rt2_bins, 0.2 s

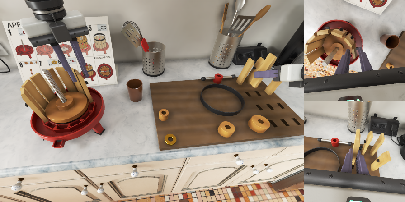R 615 -424 125, 78 9 -62, 12 -99 0, 11. L 514 234 190, 1 0 -100, 59 -81 1, 27. Base. Head 1 46. Camera 150 1 456, 69 1 -72, 1 -100 0

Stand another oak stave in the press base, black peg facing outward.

0 120 171 131 128 128 134 255 127 125 154 128 128 128 202 128 128 128 128 128
